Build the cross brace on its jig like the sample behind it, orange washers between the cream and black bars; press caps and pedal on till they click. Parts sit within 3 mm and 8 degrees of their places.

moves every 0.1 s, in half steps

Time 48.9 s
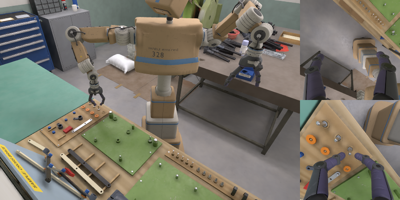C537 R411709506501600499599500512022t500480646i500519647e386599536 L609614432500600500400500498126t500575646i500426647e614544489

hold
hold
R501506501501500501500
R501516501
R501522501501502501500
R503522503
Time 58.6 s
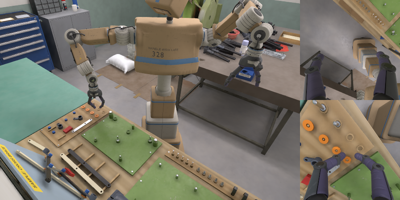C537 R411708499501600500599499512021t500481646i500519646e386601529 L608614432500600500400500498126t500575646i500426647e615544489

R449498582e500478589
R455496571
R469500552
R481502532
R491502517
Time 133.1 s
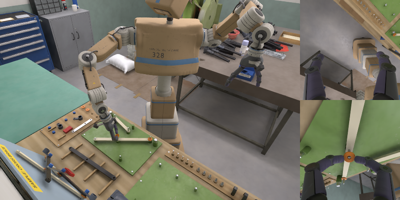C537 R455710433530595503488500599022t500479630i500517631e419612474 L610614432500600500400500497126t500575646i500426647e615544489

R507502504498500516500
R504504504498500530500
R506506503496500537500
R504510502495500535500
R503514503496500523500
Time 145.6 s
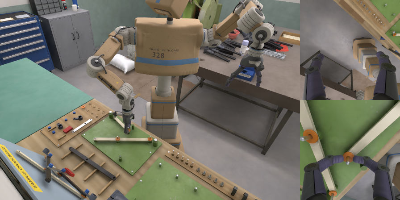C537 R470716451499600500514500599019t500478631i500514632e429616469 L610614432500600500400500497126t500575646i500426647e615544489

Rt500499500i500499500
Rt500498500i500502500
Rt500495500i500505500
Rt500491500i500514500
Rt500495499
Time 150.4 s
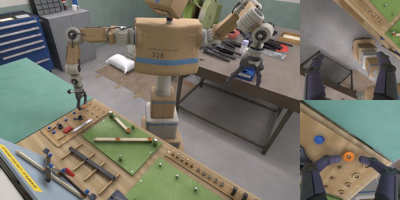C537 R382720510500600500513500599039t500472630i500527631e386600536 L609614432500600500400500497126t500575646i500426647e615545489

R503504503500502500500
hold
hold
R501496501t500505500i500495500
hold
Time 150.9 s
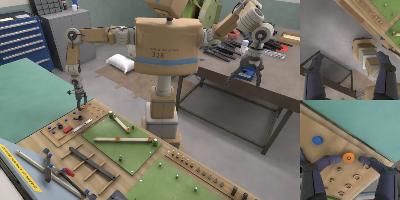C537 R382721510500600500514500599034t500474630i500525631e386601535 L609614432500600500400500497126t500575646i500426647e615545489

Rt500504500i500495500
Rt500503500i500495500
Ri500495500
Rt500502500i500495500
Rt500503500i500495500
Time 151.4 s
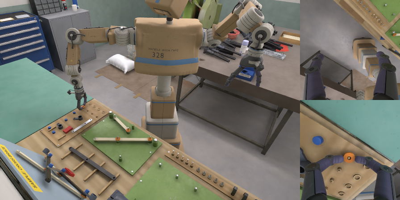C537 R382721510500600500514500599023t500478630i500518631e386601535 L609614432500600500400500497126t500575646i500426647e615545489

Rt500504500i500495500
Rt500499500i500499500
Rt500501499i500496498
R501496501t500502498i500495497
R501488501
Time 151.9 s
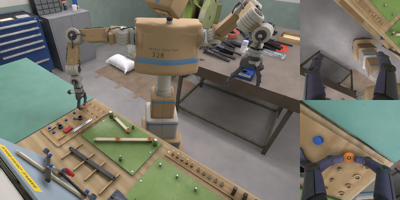C537 R382720510500600500514500599020t500479630i500516630e386601536 L609614432500600500400500497126t500575646i500426647e615545489

R504476502t500504499i500495498e497488508
R516460496t500505499i500494498e499482520
R530448488500500497500t500505498i500493497
R554450476499500493500t500506497i500491496
R577458466499500490500
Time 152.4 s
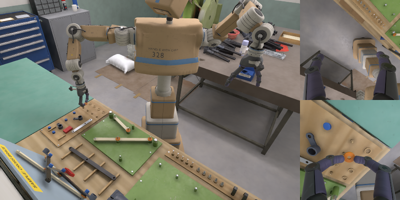C537 R391710506503600499514500599020t500480630i500516631e386597541 L609614432500600500400500497126t500575646i500426647e615545489

R590468459498498489500
R593478456499498487500
R593486456499500487500
R598490455498500486500
R596492456498500486500
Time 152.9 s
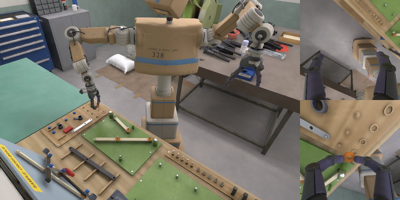C537 R416706493515599498514500599020t500480630i500516631e386599533 L609614432500600500400500497126t500575646i500426647e615545489

R597494458499500487500
R596496456499500487500
R592498457498500489500
R582498464498500489500
R567500472497500491500
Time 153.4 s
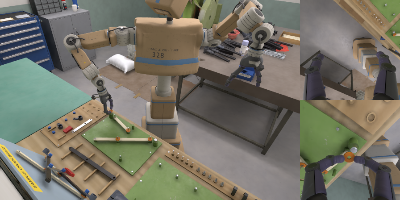C537 R440705482525597497514500599020t500480630i500516631e389605515 L609614432500600500400500497126t500575646i500426647e615544489

R543504484499500493500e514508459
R526506492e509504472
R510502496
hold
hold
hold
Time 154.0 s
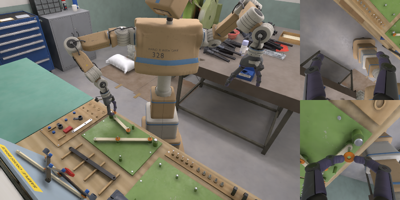C537 R445707480527596496514500599020t500480630i500516631e391606510 L609614432500600500400500497126t500575646i500426647e615545489

R500506503
R500512500
R500512500500500503500
R501508501
R504504502
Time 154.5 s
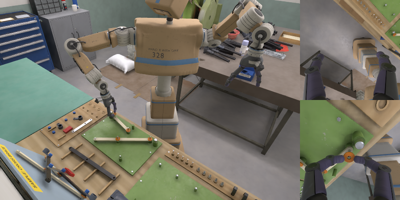C537 R444710480526596496514500599020t500480630i500516631e391608508 L609614432500600500400500497126t500575646i500426647e614545489

R507500502500500503500
R507502502502500514500
R507504502505500528500
R504508502505500537500
R503510500505500537500
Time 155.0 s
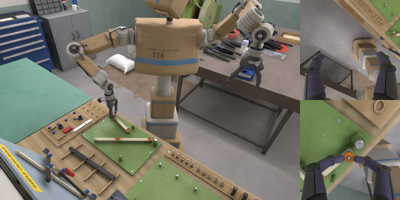C537 R445712480509600499514500599020t500480630i500516631e397610497 L609614432500600500400500497126t500575646i500426647e614545489

R503514500502500523500
R501516501
R498514504500498503500
R500508503
R501504501500500500500
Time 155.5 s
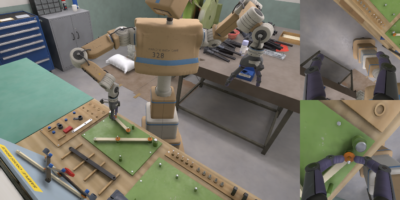C537 R445716480499600500513500599020t500480630i500516631e403614490 L609614432500600500400500497126t500575646i500426647e615545489

hold
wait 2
Rt500505498i500493497
Rt500502499i500497499
Rt500499500i500501500
Rt500496500i500503500
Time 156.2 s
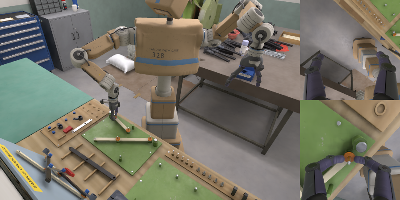C537 R445716480499600500513500599020t500480630i500516631e403614490 L610614432500600500400500497126t500575646i500426647e615545489

Rt500494500i500506500
Rt500495500i500509500
hold
hold
hold
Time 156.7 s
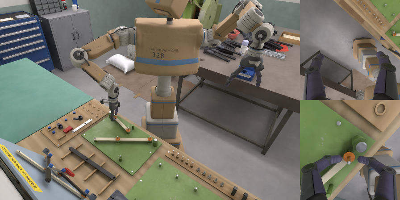C537 R445716480499600500513500599036t500473630i500525631e403614490 L610614432500600500400500497126t500575646i500426647e615545489

hold
R501496501
R501486501
R503472503
R501448504
R501428501
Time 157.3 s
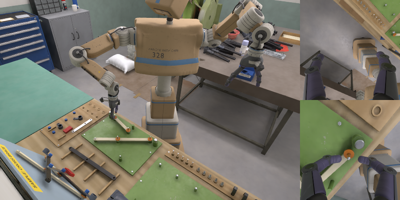C537 R445710480499600500513500599036t500473630i500526631e401611491 L609614432500600500400500497126t500575646i500426647e615545489

R501418501
R501422501
R501440501
R501462501
R501480501
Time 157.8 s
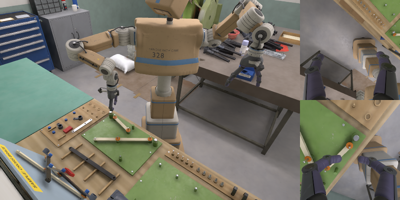C537 R445694480499600500513500599036t500473630i500526631e399603492 L610614432500600500400500497126t500575646i500426647e615545489

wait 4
R501498504
hold
hold
hold
B500498503
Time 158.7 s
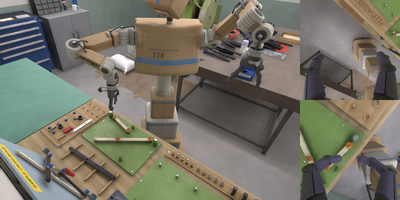C537 R445693480499600500513500599036t500473630i500526631e399602492 L610614432500600500400500497126t500575646i500426647e615545489

B499492514
B498484529
B498476543
B498468555
B498463563
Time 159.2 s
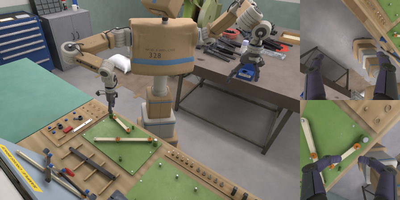C537 R443693470499600500501500600036t500473630i500526631e396602476 L613614443500600500401500484126t500575646i500426647e610545500

B498460569
B497460571
B497460571
B498462566
B498466558
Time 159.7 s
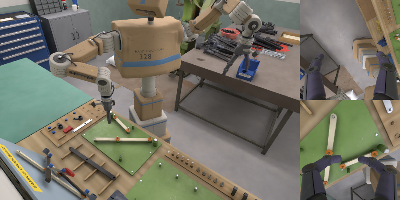C537 R442693450499600500475500597036t500473630i500526631e396602444 L613614467500600500409500460126t500575646i500426647e597545522

B498473547
B498481533
B499490518
hold
hold
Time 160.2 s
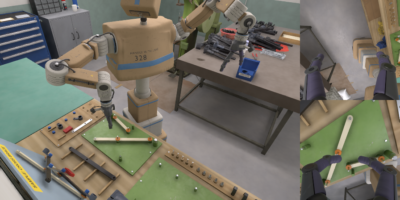C537 R444693441499600500465500594036t500473630i500526631e399602430 L612614476500600500413500450126t500575646i500426647e590545530

hold
hold
hold
hold
hold
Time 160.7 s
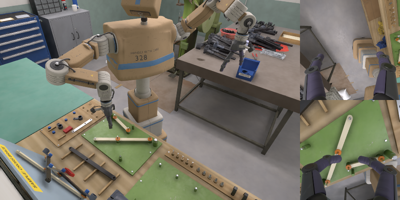C537 R444693441499600500465500594036t500473630i500526631e398602431 L612614476500600500413500450126t500575646i500426647e590545529

hold
R501502504e501518502 L501504504
R501516502e493546506 L499516504e498522494
R499532502e492572508 L499532504e498538494
R499540502e494576508 L499542504e498546494
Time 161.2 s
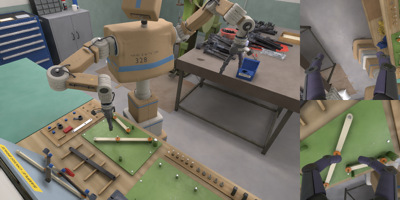C537 R444699442499600500465500594036t500473630i500526631e397611432 L612619476500600500413500450126t500575646i500426647e590549529

R501538502e499558502 L499540504e496544495
R501530502e502538499 L499530504e496536495
R501514504 L499516504
hold
hold
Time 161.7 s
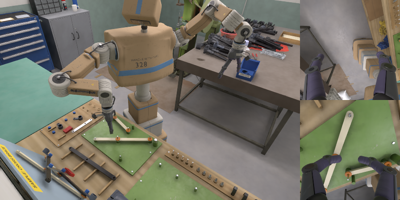C537 R444704442499600500465500594036t500473630i500526631e396620432 L612625476500600500413500450126t500575646i500426647e590555530

L501500504
hold
R500498500t500503500i500498500
R496500495500504500500t500504499i500496498
R491502484500510500500t500502500i500498500
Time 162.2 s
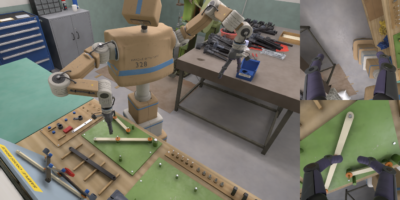C537 R443704440499600500467500594030t500476630i500523630e396620433 L612625476500600500413500450126t500575646i500426647e590555529

R484506465500522500500e483486507
R475510445500532500500e481474507
R467512424499542498500e478482512
R461516411498552499500e480492512
R457518404498556501500
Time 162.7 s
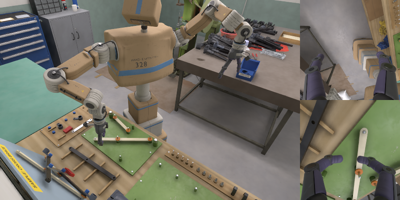C537 R435709421499600501504499600031t500476630i500523631e390616435 L612625476500600500413500450126t500575646i500426647e590555529

R457518402498556501500
R456518400498558501500
R459518401498556499500
R464516414498550499500
R470514427498542501500
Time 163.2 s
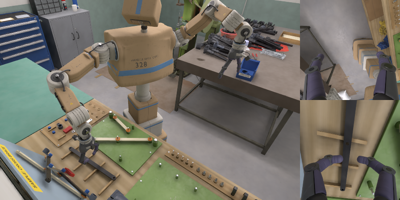C537 R424714395500600501551499586031t500476630i500523631e394618433 L612625476500600500413500450126t500575646i500426647e590555530

R477508448498532501500
R488504470496520501500
R494500487
R499498498498502501500
hold
R501496504
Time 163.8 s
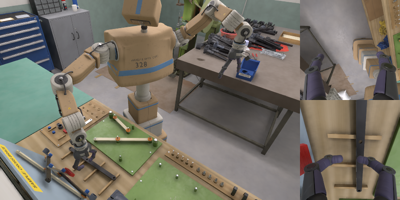C537 R421716389500600500562500579031t500476630i500523631e399620431 L612625476500600500413500450126t500575646i500426647e590555530

hold
hold
R503496510501498502500
R506496515501496502500
R511496524500492500500
R514496529500488500500
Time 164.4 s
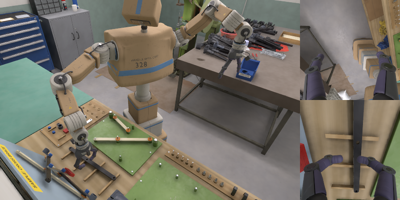C537 R423716391500600500559500581031t500476630i500523631e398620432 L612625476500600500413500450126t500575646i500426647e590555530

R512494528500490500500
R509494518500494500500
R505496509500496500500
hold
hold
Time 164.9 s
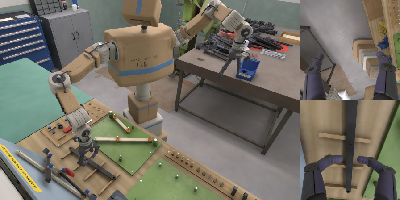C537 R424715395499600500554500584031t500476630i500523631e396619432 L612625476500600500413500450126t500575646i500426647e590555529

R502506506
R502516506500498500500
R500522506
R501522504
R501518504
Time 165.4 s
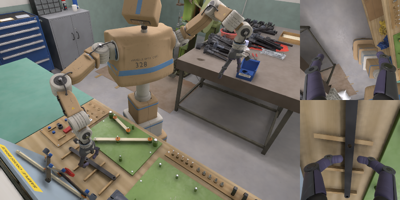C537 R425720396500600501553500585031t500476630i500523631e397622432 L612625476500600500413500450126t500575646i500426647e590555530

R501510504
R501502502
hold
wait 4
R501494504
hold
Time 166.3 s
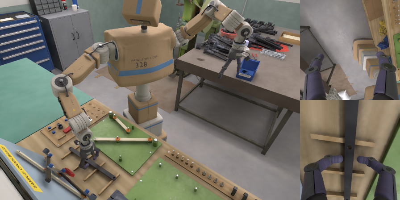C537 R425722396500600500553500585031t500476630i500523631e398623432 L612625476500600500413500450126t500575646i500426647e590555530

hold
hold
Rt500503500i500495500
hold
Rt500503500i500495500
Rt500503500i500495500
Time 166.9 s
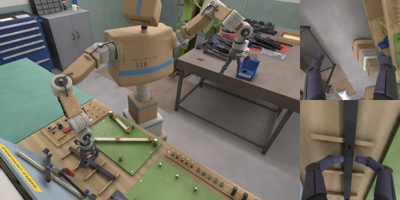C537 R425722396500600500553500585023t500479630i500518631e398623432 L612625476500600500413500450126t500575646i500426647e590555530

Rt500503500i500495500
Rt500501500i500495500
Rt500498500i500494500
Rt500508495i500486492
Rt500518489i500475481
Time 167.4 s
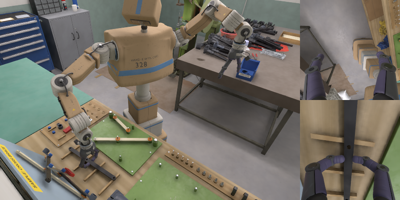C537 R425722396500600500553500585015t500481630i500512630e398623432 L612625476500600500413500450126t500575646i500426647e590555530

Rt500525483i500469471
R501490502
R501480504t500525483i500467470
R504462507498492499500
R511442516499478498500i500466469
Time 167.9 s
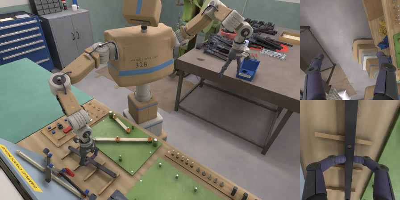C537 R425717396500600500549500587014t500483630i500513631e396621433 L612625476500600500413500450126t500575646i500426647e590555530

R519434530500458500500
R529440546500434500500
R536458556500418500500e492480502
R539474560502412499500e501486498
R537484560502412501500e509492494
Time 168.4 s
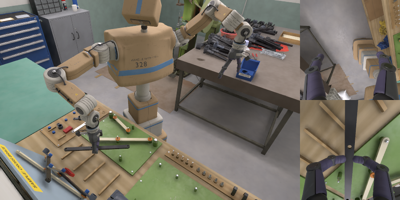C537 R433706409500600500485500599014t500483630i500513631e392615434 L612625476500600500413500450126t500575646i500426647e590555530

R537492558500412500500e511498493
R537496558502412499500e511500493
R537496558502414499500e518502489
R539496558502414499500e520506488
R537496558500414500500e527500484
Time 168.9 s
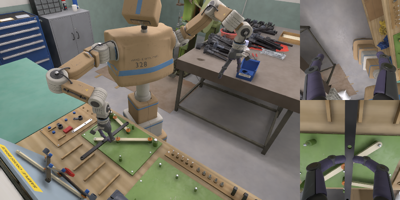C537 R443705424500600500417500556014t500483630i500513631e395615432 L612625476500600500413500450126t500575646i500426647e590555529

R537496560500414500500e534492480
R537496558502414499500e538492479
R535496553502422499500e538498481
R532498547502432499500e540492481
R523502537502448499500e538494486
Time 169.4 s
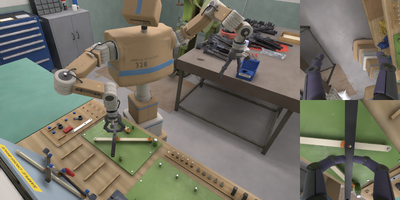C537 R452706438500600501401500487014t500483630i500513631e405613427 L612625476500600500413500450126t500575646i500426647e590556529

R513508523500466500500e525502491
R505508511500486500500e512508497
R502502506e501502498
hold
hold
hold
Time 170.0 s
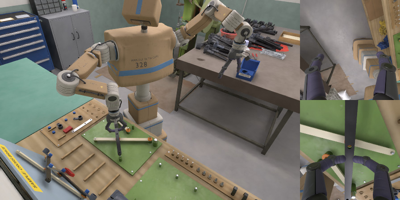C537 R453707440500600501403500477014t500483630i500513631e408614426 L612625476500600500413500450126t500575646i500426647e590556529

R501500502
R502506501498500499500
R503510503
R501508504
R501504502
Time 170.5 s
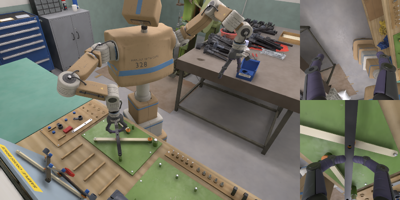C537 R454710440501600500403501477014t500483630i500513631e408615426 L612625476500600500413500450126t500575646i500426647e590556529

R501502502
R499502502
R499500502
R499500502
R501502502
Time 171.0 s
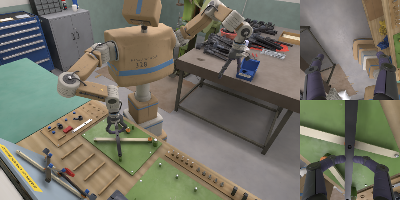C537 R454711439501600500403501477014t500483630i500513631e408616426 L612625476500600500413500450126t500575646i500426647e590555529

R501502502
R501502504
R501504504
R501506502
R501506502
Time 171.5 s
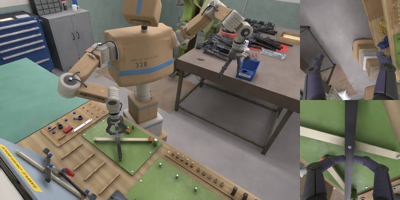C537 R454713439501600500403501477014t500483630i500513631e409617426 L612625476500600500413500450126t500575646i500426647e590556529

R499508502
R499508502
R501506502
R501502502
hold
